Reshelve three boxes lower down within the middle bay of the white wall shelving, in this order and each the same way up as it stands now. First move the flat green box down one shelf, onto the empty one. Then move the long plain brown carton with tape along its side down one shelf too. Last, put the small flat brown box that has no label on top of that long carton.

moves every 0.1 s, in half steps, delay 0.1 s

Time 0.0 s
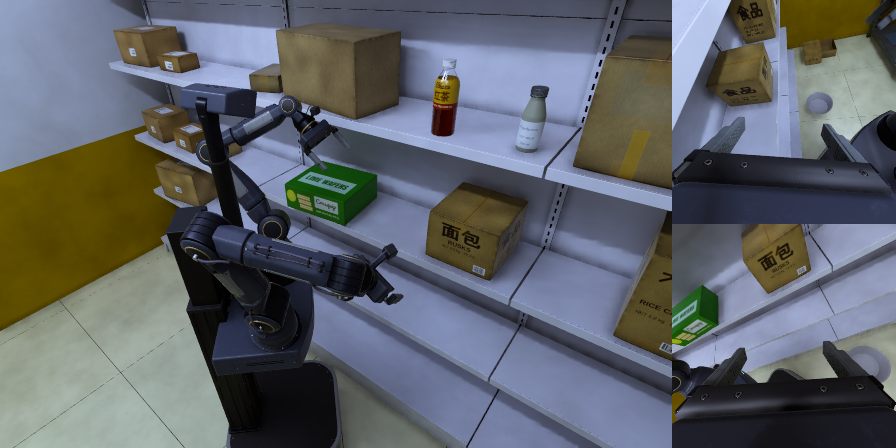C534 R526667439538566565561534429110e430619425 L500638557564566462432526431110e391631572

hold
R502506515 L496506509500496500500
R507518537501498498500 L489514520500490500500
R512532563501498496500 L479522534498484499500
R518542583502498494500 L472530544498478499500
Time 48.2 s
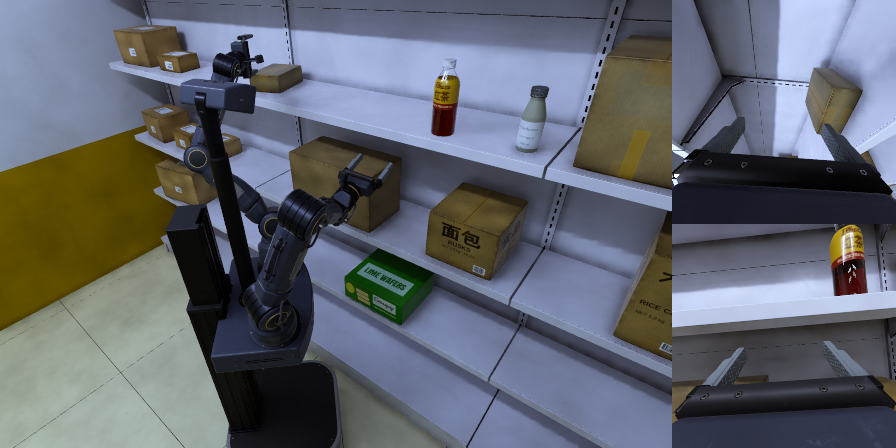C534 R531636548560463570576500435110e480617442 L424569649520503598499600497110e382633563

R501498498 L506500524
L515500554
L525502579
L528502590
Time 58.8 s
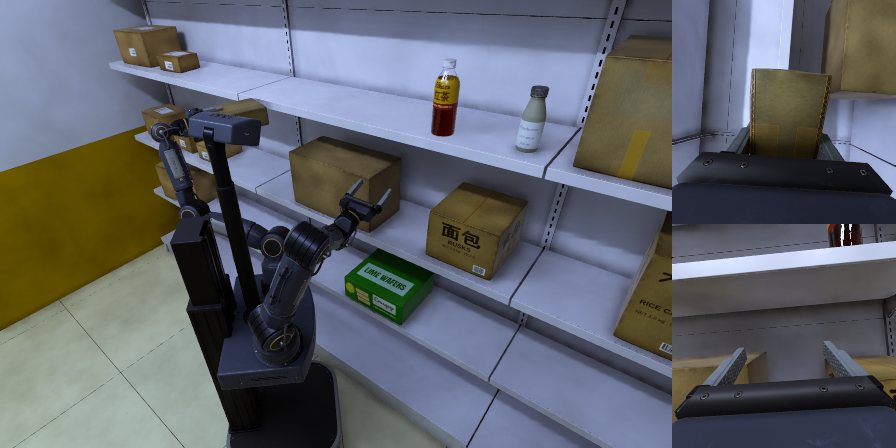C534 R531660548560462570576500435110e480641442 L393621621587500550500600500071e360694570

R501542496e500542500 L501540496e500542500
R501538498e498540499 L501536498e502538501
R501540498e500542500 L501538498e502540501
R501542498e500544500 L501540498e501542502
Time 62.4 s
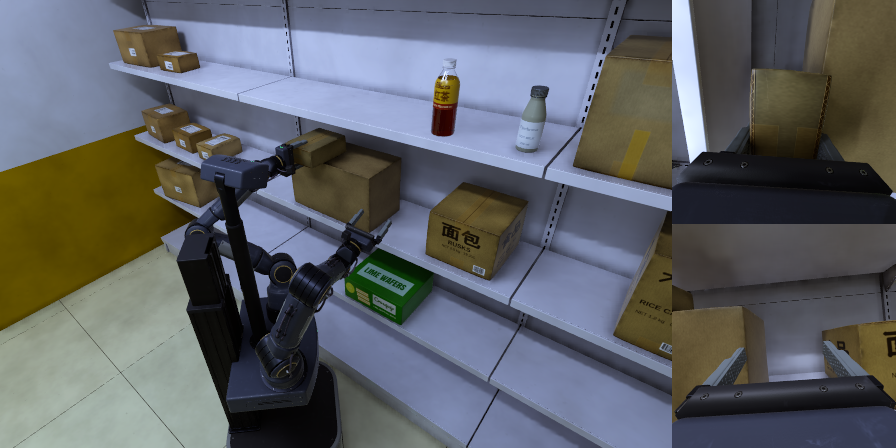C534 R531690548560462570576500435110e480671442 L471653612570500571500600500071e370700548

L538512496502496501500e523474475
L522518495e512488478
L507520496e500500485
L499512498e496506493
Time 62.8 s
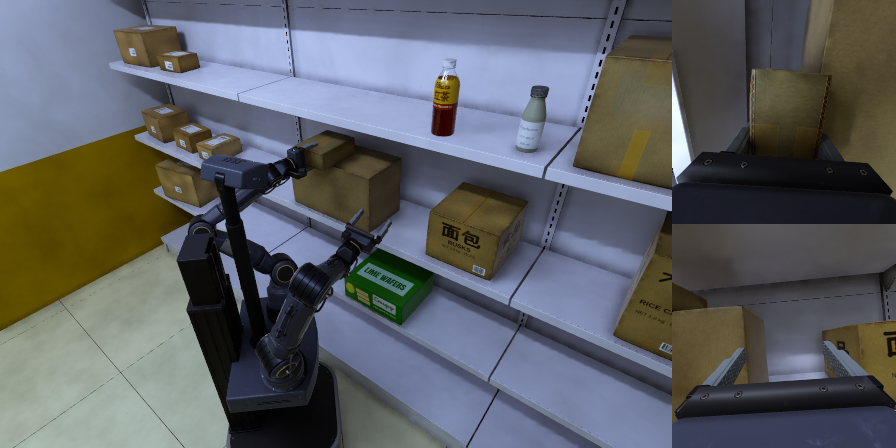C534 R531690548560463570576500435110e479671442 L479657611568500573500600500071e375694543

Le498502499
hold
hold
L498506499498500501521
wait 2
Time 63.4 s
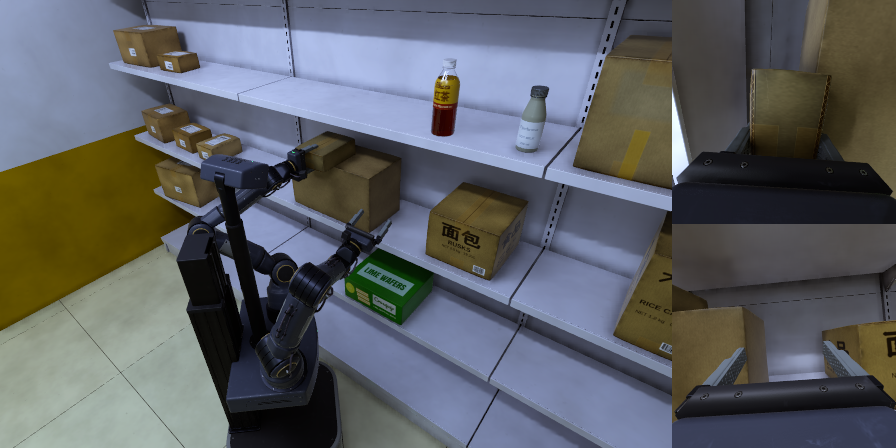C534 R531690548560462570576500435110e480671442 L479657611568498573501600501071e375694542

hold
hold
hold
hold
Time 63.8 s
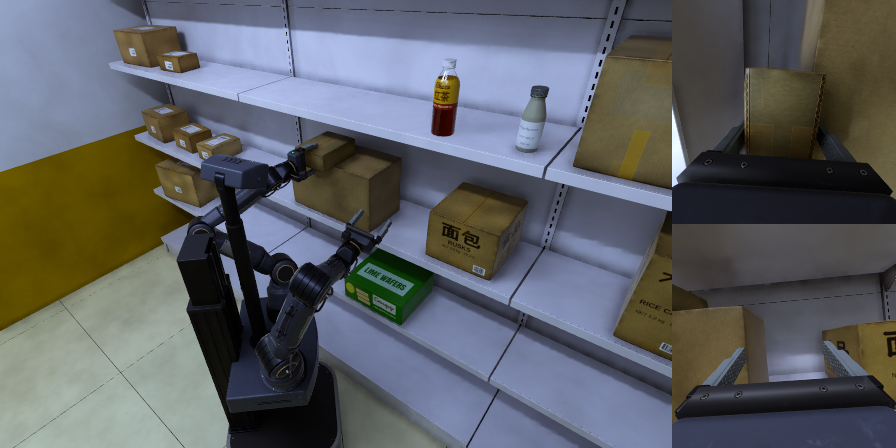C534 R531690548560462570576500435110e480671442 L479658611568499573500600501092e375695542

hold
L494498492
L481498478
L468498463
L460496454
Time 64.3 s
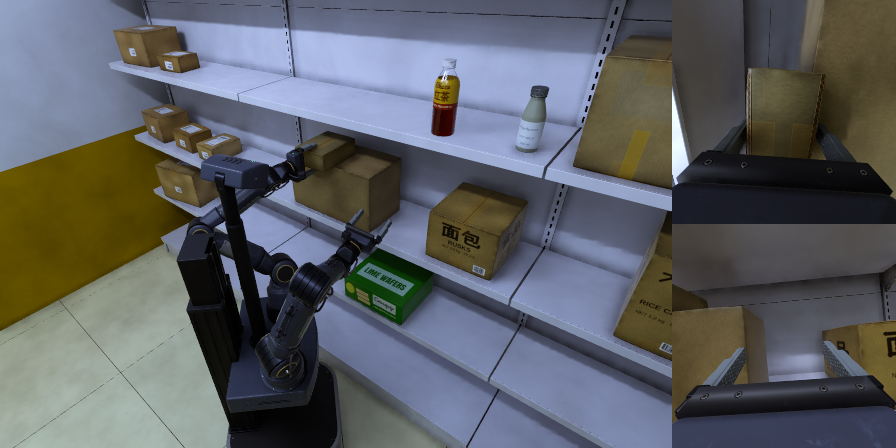C534 R531690548560462570576500435110e480671442 L477658609568500573500600500092e373696542

L460496454e477536486
L465498460
L477498471
L489498487
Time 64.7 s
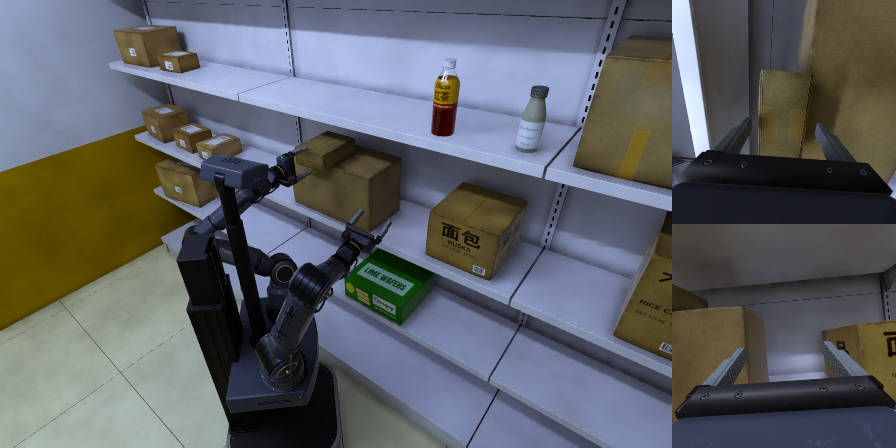C534 R531690548560462570576500435110e480672442 L469658600568499573500600500092e368704539

hold
hold
L500500500500500500460
L501500498500500500460
L501500498500500500460
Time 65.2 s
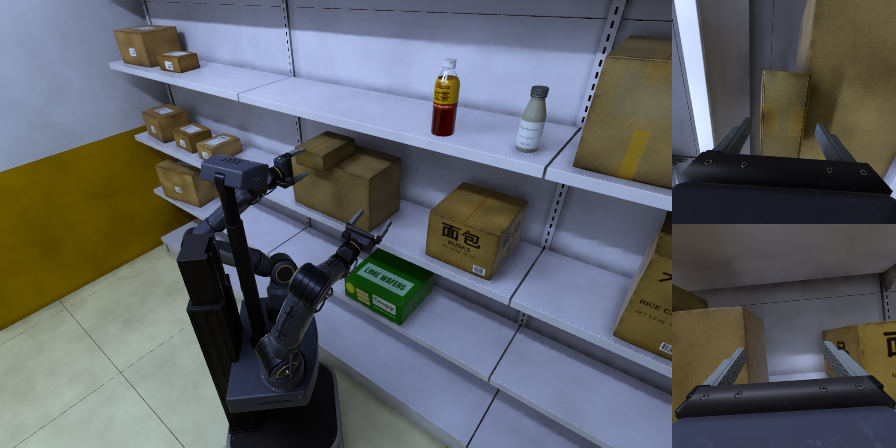C534 R531690548560462570576500435110e479672442 L468658598568500573500600500092e368705539

L500500500500500500460
L500498500500500500473
hold
hold
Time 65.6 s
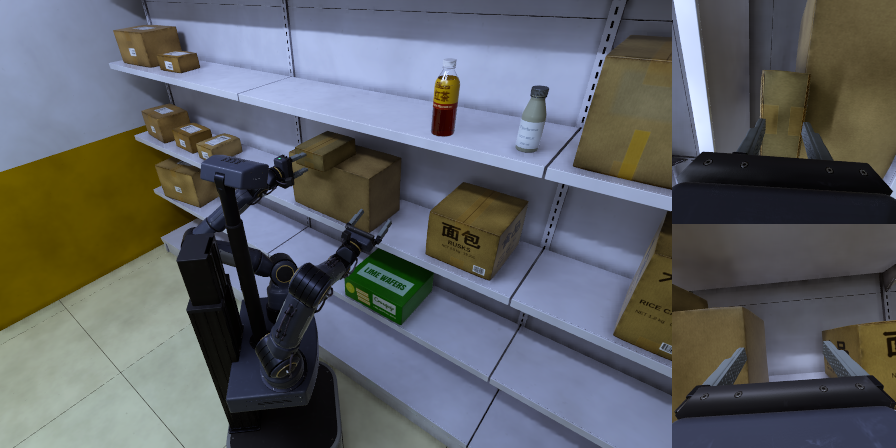C534 R531690548560462570576500435110e479672442 L468658599568500573500600500052e368705539

hold
L506500508
L519500522
L532500535
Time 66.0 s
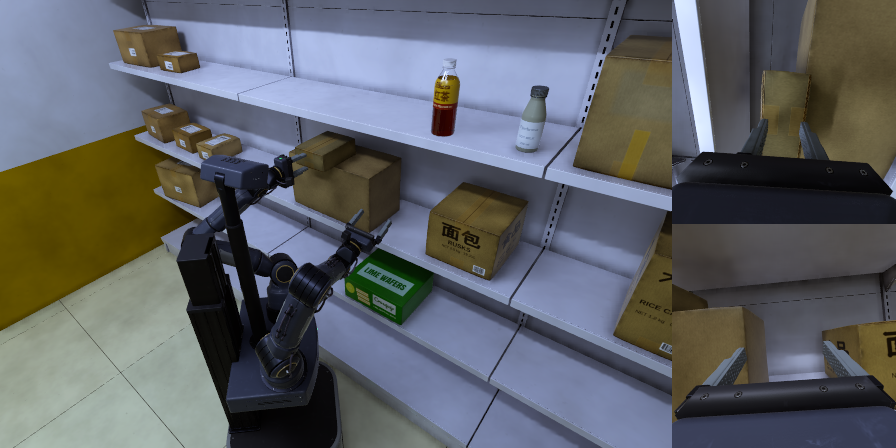C534 R531690548560462570576500435110e479672442 L468658599568500573500600500045e368704539

L537500541
L536500543
L536500543e527464507
L535500540e528466505
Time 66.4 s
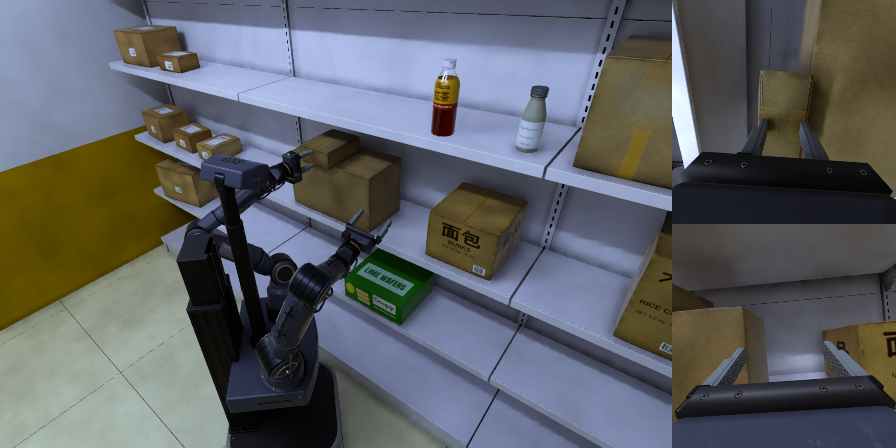C534 R531690548560462570576500435110e479672442 L476658607568500573500600500045e372698542

L532498535e527468507
L521498524
hold
hold
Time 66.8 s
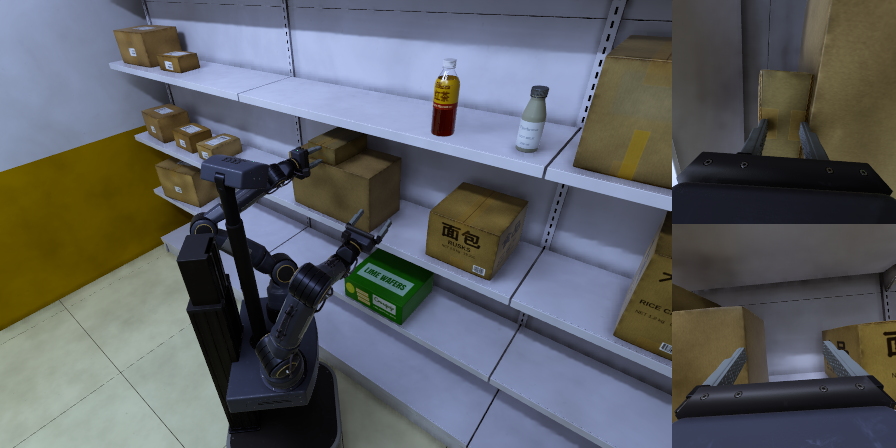C534 R531690548560462570576500435110e479671442 L482658615568500573500600500045e377691543

hold
hold
L486500482
L470500465500500500540
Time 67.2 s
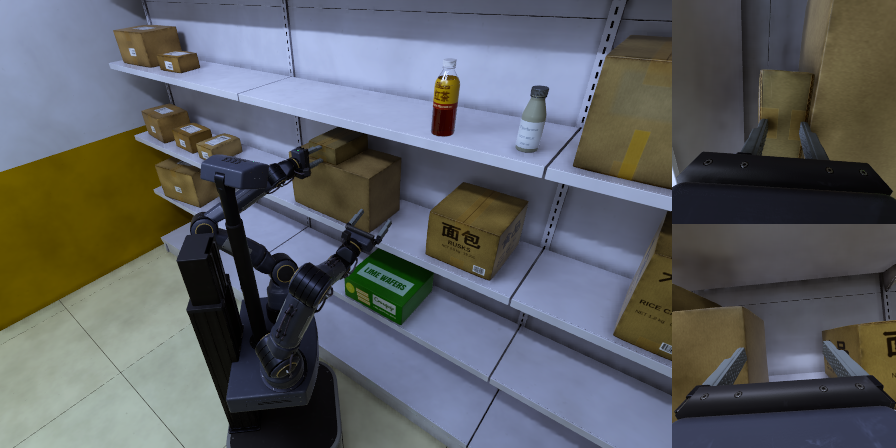C534 R531690548560462570576500435110e480671442 L482658615568500573500600500045e378691543

L457498450500500500540
L453500444500500500540
L457500450500500500540
L466498462500500500540e480530489
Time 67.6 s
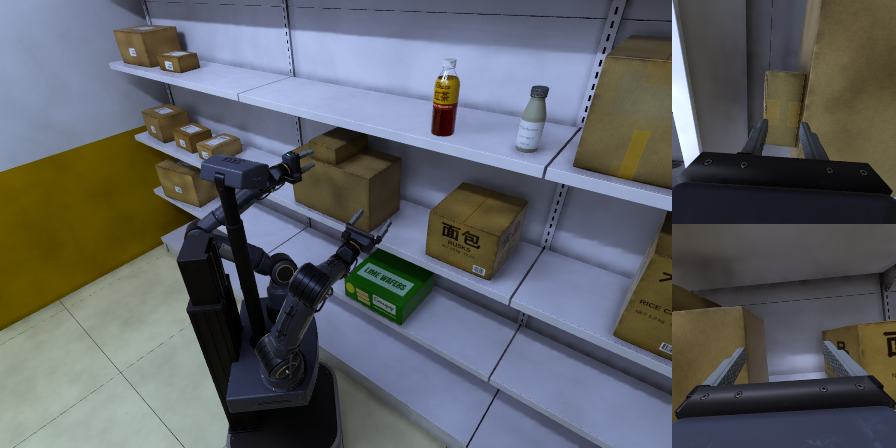C534 R531690548560462570576500435110e480671442 L473658605568499573500600500045e371699541

L483498479499500502540e492514492
L496500493499500502540
L500500500500500500540
L500500500500500500540
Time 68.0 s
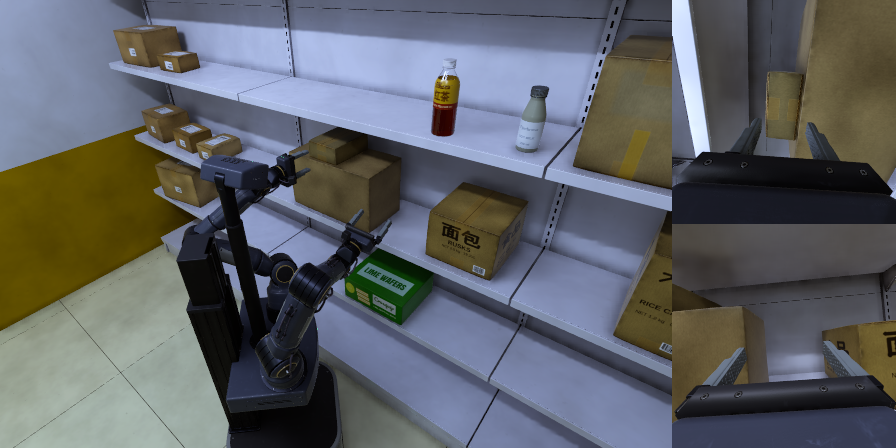C534 R531690548560462570576500435110e479672442 L470658601568500573500600500070e369703539

L500498500500500500532
hold
hold
hold
